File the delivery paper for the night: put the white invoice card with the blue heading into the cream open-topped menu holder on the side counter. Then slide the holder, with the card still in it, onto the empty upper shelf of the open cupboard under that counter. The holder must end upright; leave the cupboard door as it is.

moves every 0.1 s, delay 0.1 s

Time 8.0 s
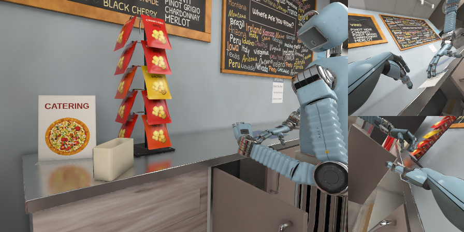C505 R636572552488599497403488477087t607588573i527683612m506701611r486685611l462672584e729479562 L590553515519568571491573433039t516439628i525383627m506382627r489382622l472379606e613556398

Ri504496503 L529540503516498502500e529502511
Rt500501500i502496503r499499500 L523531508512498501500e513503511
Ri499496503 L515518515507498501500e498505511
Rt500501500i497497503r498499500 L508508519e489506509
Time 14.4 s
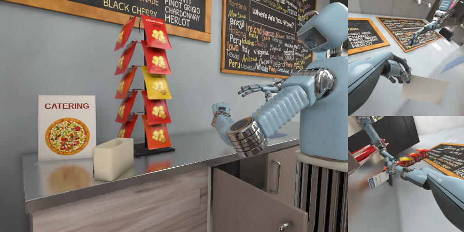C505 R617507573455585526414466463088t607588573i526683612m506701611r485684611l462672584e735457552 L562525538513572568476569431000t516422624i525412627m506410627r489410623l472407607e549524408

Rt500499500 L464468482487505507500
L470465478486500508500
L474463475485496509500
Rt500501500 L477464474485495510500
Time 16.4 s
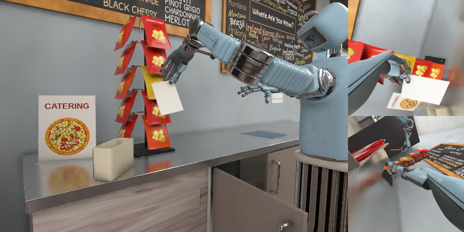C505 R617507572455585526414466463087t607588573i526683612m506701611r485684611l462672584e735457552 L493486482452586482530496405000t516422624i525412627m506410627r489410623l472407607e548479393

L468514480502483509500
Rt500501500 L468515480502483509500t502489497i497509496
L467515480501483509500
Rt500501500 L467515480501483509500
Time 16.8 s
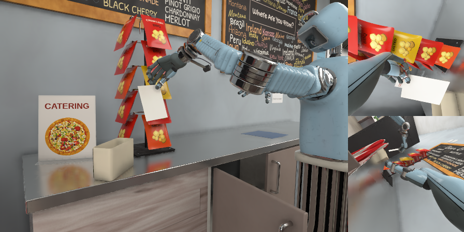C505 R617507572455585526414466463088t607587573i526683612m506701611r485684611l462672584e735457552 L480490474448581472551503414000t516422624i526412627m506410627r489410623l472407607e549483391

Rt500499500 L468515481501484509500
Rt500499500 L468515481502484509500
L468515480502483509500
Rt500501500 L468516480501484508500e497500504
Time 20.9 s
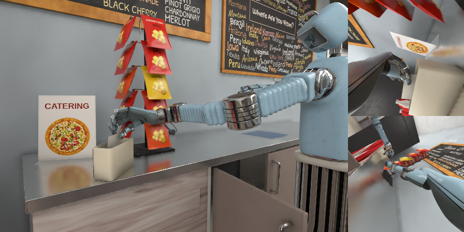C505 R617507573455585526414466463088t607587573i526683612m506701611r485684611l462672584e735457552 L447535453450566444586533462012t516425626i524396627m505397627r489396623l472392607e546509402

Rt500501500 L502497510500499499500t500503501i501499500m501498500
Rt500499500 L502497514498497495500t500503501
L502498514497495491500t500503500
Rt500499500 L501499514497494489500
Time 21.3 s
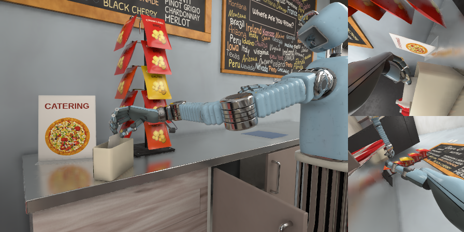C505 R617507572455585526414466463087t607588573i526683612m506701611r485684611l462672584e735457552 L448534457453567442588530463015t516427627i525395627m506395627r489393623l472391607e544509405

Rt500501500 L501499514496493488500t500500499
L501499514496494488500
Rt500501500 L501499512497495489500
Rt500499500 L500499510497495491500
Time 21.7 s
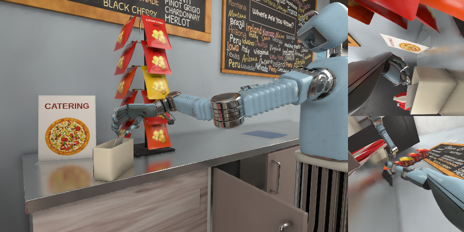C505 R617507573455585526414466463088t607588573i526683612m506701611r485684611l462672584e735457552 L449534463472570435595511471017t516428626i525395627m507394627r489393623l472391607e539509418

Rt500499500 L500499507498496494500
L501499504499498496500
Rt500501500
hold
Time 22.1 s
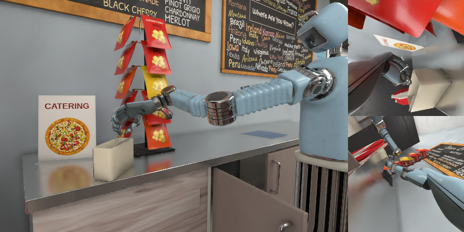C505 R617507573455585526414466463088t607587573i526683612m506701611r485684611l462672584e735457552 L450534466484571431597500477016t516428626i525395627m507394627r489393623l472391607e537508427

Rt500501500
Rt500499500
hold
Lt500503502i500492500m500493500r500493500l500492500
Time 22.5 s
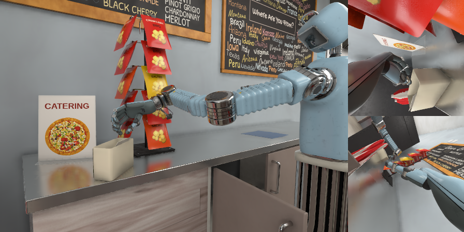C505 R617507572455585526414466463087t607588573i526683612m506701611r485684611l462672584e735457552 L450534466484571431597500477016t516428626i525395627m507394627r489393623l472391607e537508427

Rt500501500 Lt499518502i500480500m500485500r500482500l501485499
Lt500527501i499475501m500476501r500472500l500471499
Rt500501500 Lt500529501i499471500m500469501r500472502l500466500
Rt500499500 Lt500530499i500473499m500467499r500475500l499467493
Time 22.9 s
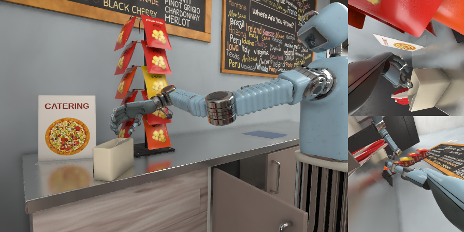C505 R617507572455585526414466463088t607588573i526683612m506701611r485684611l462672584e735457552 L450533466484571431597500477049t516443629i525376628m507379628r489375623l473374607e537508427

Rt500499500 Lt500522497m500476498r500483498l500487497
Lt500515497i500488499r500488498l501500501
Rt500501500 Li500494500r500492499l501501501
Li500496500r500496500l500499499
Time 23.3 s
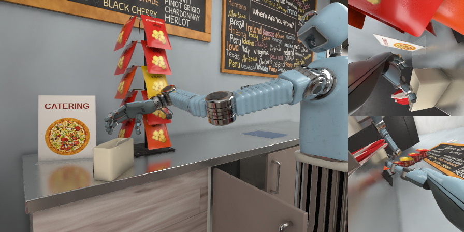C505 R617507572455585526414466463088t607587573i526683612m506701611r485684611l462672584e735457552 L450533466484571431597500477108t516474627i525349627m507346627r489348623l472345604e537508427

Rt500501500
Rt500499500
hold
L500502499
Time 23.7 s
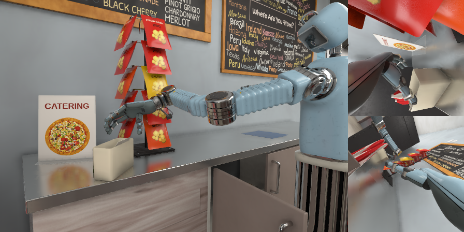C505 R617507573455585526414466463087t607588573i526683612m506701611r485684611l462672584e735457552 L450533466484571431597500477108t516477627i525345627m507345627r489344623l473346605e537508427

Rt500501500 L499509497
L499517493
Rt500501500 L499523491
Rt500499500 L498526490
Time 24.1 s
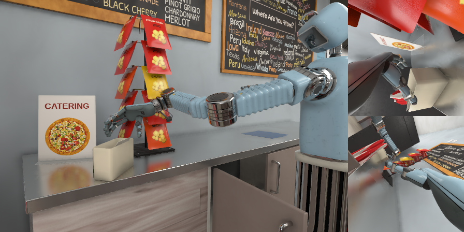C505 R617507573455585526414466463087t607588573i526683612m506701611r485684611l462672584e735457552 L450539464484571431597500477108t516477626i525345627m507345627r489344623l473346605e538511425

Rt500499500 L498526490
L498524490
Rt500501500 L499520491
L500515494
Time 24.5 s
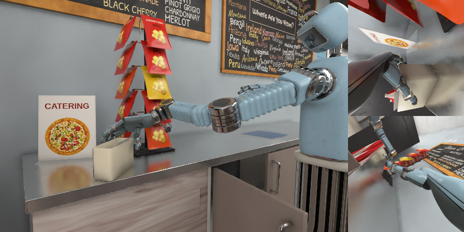C505 R617507573455585526414466463088t607587573i526683612m506701611r485684611l462672584e735457552 L449549460484571431597500477108t516478626i525345627m507345627r489344623l473346605e540514423

L500508497
Rt500499500
hold
L500499500
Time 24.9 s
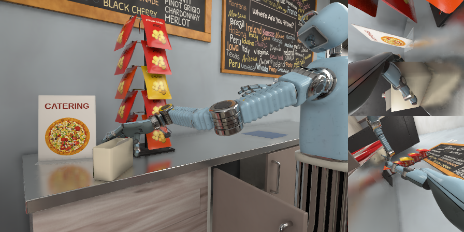C505 R617507573455585526414466463087t607588573i526683612m506701611r485684611l462672584e735457552 L448553458484571431597500477108t516478626i525345627m507345627r489344623l473346605e541516422

Rt500501500 Lt500495500i500505500m500506500r500505500l500504502
Ll500504502
Rt500501500 Li500505500m500506500r500505500l500505500
Rt500499500 Lt500496500i500505500m500506501r500505500
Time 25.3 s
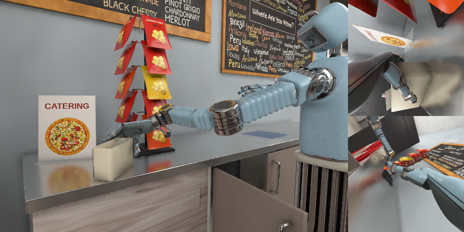C505 R617507573455585526414466463087t607588573i526683612m506701611r485684611l462672584e735457552 L448553458484571431597500477107t516473627i525349627m507350627r489349623l473353610e541516422

Lt500496502i500505500m500506500r500505500
Lt500496501i500505500m500505500r500505500l499502498
Rt500501500 Lt500493500i500505500m500505500r500505500l500504500
Li500505500m500505500r500505500l500505500
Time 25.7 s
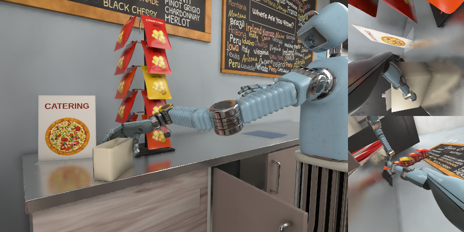C505 R617507573455585526414466463088t607587573i526683612m506701611r485684611l462672584e735457552 L448553458484571431597500477096t516469628i525356627m507357627r489355622l473355606e541516422

Rt500501500 Li500505500m500505500r500505500l500505500
Rt500499500 Lt500501500i500505500m500499500r500505500l500504500
Rt500499500 Lt500503501i500505500m500499500r500505500l500504500
Li500505500r500505500l500504500
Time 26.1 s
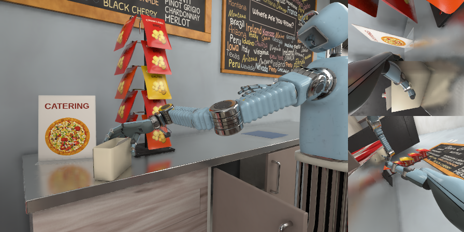C505 R617507573455585526414466463087t607588573i526683612m506701611r485684611l462672584e735457552 L448553458483571431597500477088t516466627i525361627m507360627r489361622l473361606e541516422

Rt500501500 Li500505500r500505500l500504500
Li500505500r500505500l500504500
Rt500501500 Lt500499499i500501500m500501500r500502500l500500499
Rt500499500 Lt500493501i500503501m500503501r500501500
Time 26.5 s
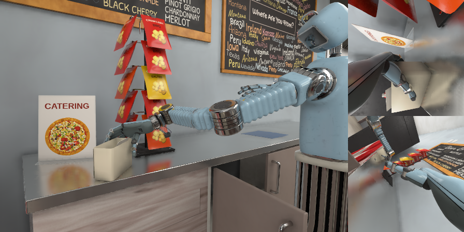C505 R617507573455585526414466463088t607588573i526683612m506701611r485684611l462672584e735457552 L448553458484571431597500477089t516468628i525367627m507359627r489367622l473366607e541516422

Lt500487502i500507501m500505501
Lt500486502i500510501m500506501
Rt500501500 Li499510500
Lt500493499i499512500m500505500r500502500l500501500
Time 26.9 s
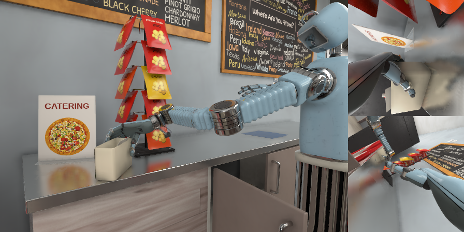C505 R617507573455585526414466463088t607587573i526683612m506701611r485684611l462672584e735457552 L448553458483571431597500477077t516459629i525368628m506363628r489368622l473365606e541516422

Rt500501500 Lr500503500
Rt500499500 Lm500503500
Rt500499500
L501499499
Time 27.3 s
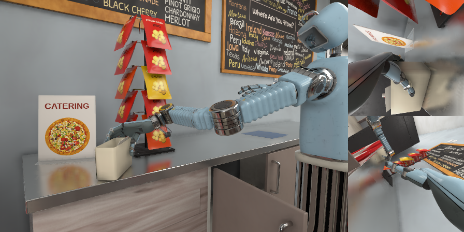C505 R617507573455585526414466463087t607588573i526683612m506701611r485684611l462672584e735457552 L448553458483571431597500476076t516459628i524367628m506366627r489368622l473366606e541516422

Rt500501500 L506492496
L510485494e499490488
Rt500501500 L511481494
Rt500499500 L510484495
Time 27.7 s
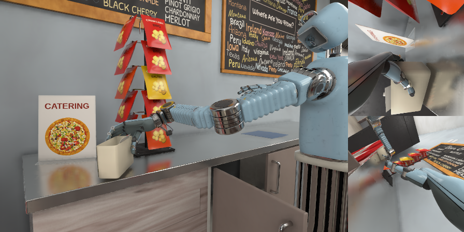C505 R617507573455585526414466463088t607588573i526683612m506701611r485684611l462672584e735457552 L451550457483571431597500477076t516459628i525367628m506365627r489368622l473366606e541514419

L506491498
hold
Rt500501500
L500499500
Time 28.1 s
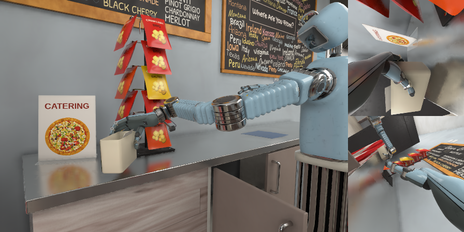C505 R617507573455585526414466463088t607587573i526683612m506701611r485684611l462672584e735457552 L453546456484571431597500477076t516459628i525367628m506365627r489368622l473366606e541511416

Rt500501500 L503499500500501500500
Rt500499500 L513499504500506501500
Rt500499500 L523498509500512502500
L530498511501516503500
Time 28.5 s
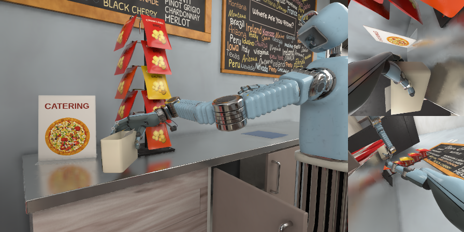C505 R617507573455585526414466463087t607588573i526683612m506701611r485684611l462672584e735457552 L455545457480571432596500473076t516459628i525367628m506365627r489368622l473366606e542511413

Rt500501500 L534498512501518503500
L536498512500519502500
Rt500501500 L536498513500519502500e512482471
Rt500499500 L535499513501518502500e512483474
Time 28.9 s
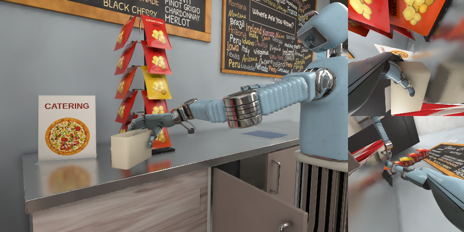C505 R617507572455585526414466463088t607588573i526683612m506701611r485684611l462672584e735457552 L469545462460570441585505448076t516459628i525367628m506365627r489368622l473366606e547507399

L535499512501518502500e513484475
L535499512501519502500e514486477
Rt500501500 L535498512501519502500e514486479
L535498512501519502500
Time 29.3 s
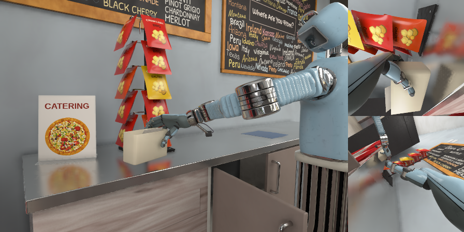C505 R617507573455585526414466463088t607587573i526683612m506701611r485684611l462672584e735457552 L484544469442569456566509426076t516459628i525367628m506365627r489368622l473366606e553500388

Rt500501500 L534498512500519503500
Rt500499500 L534498512500519503500
Rt500499500 L534499512501519502500
L533499511501518502500
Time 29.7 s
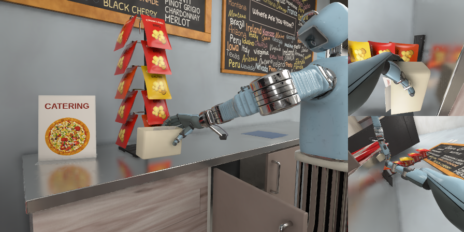C505 R617507573455585526414466463087t607588573i526683612m506701611r485684611l462672584e735457552 L498543475429566476541512410076t516459628i525367628m506365627r489368622l473366606e560497380

Rt500501500 L533498510501518503500
L533499510501519503500
L533499509501519502500
Rt500499500 L533499506501519502500
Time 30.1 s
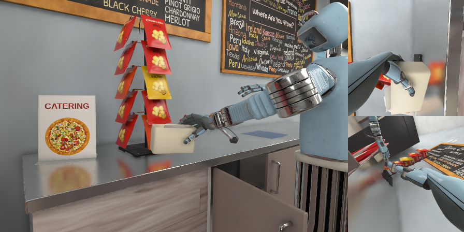C505 R617507573455585526414466463088t607588573i526683612m506701611r485684611l462672584e735457552 L513543481423564499513514402076t516459628i525367628m506365627r489368622l473366606e567497374

L534500504501519502500
L535500502501519501500
Rt500501500 L535501499500519501500
L535501496500519501500
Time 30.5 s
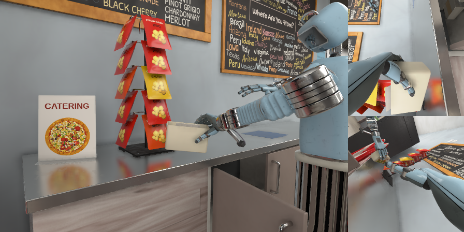C505 R617507572455585526414466463088t607587573i526683612m506701611r485684611l462672584e735457552 L528542484424561523484516403076t516459628i525367628m506365627r489368622l473366606e574496369

Rt500501500 L535501494500518500500
Rt500499500 L536502492500518500500
L536502490500519500500
L537502488500519499500e512496494
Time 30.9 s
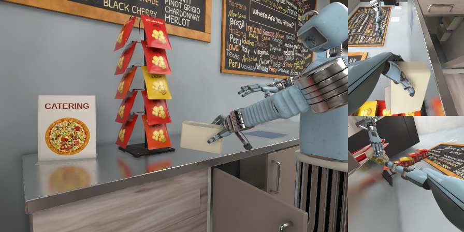C505 R617507573455585526414466463087t607588573i526683612m506701611r485684611l462672584e735457552 L545543483433560543456515411076t516459628i525367628m506365627r489368622l473366606e580493365

Rt500501500 L537503486500519499500
L537503484499519499500
Rt500501500 L537503484499519499500e510502497
Rt500499500 L537503485500519498500e514514496
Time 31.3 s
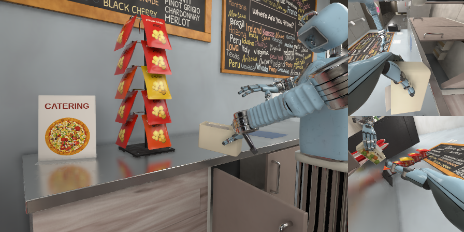C505 R617507572455585526414466463087t607588573i526683612m506701611r485684611l462672584e735457552 L565544477452561563430515431076t516459628i525367628m506365627r489368622l473366606e587491361

Rt500499500 L537505485499519498500e510512497
L538510485498518499500e501502500
Rt500501500 L538517487496515499500e495496502
L533529492492508498500e491496502
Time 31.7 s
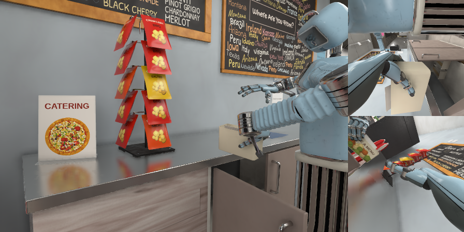C505 R617507572455585526414466463088t607587573i526683612m506701611r485684611l462672584e735457552 L583548470471563572414515452076t516459628i525367628m506365627r489368622l473366606e589493361

Rt500501500 L526541496490500499500e487500506
Rt500499500 L518549500488493499500
L512552503487489500500
L509552506487487500500
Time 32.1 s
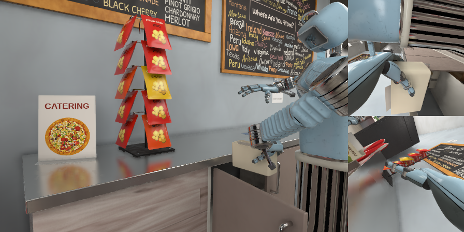C505 R617507572455585526414466463087t607588573i526683612m506701611r485684611l462672584e735456552 L593567469470574560415509447076t516459628i525367628m506365627r489368622l473366606e582496364

Rt500501500 L508549509488487500500
L506540512491490500500
Rt500501500 L504530515494492501500
Rt500499500 L502527516494492501500e461518538
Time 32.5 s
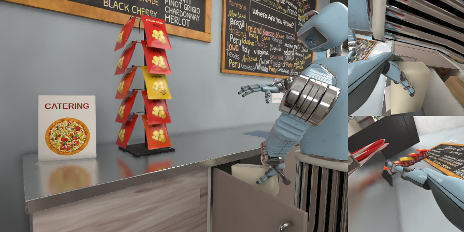C505 R617507572455585526414466463088t607588573i526683612m506701611r485684611l462672584e735456552 L596586472461581544425500434076t516459628i525367628m506365627r489368622l473366606e570501372

Rt500499500 L500529523495492501500
L502533533496491502500
Rt500501500 L503531543497492503500
L502526548499493503500
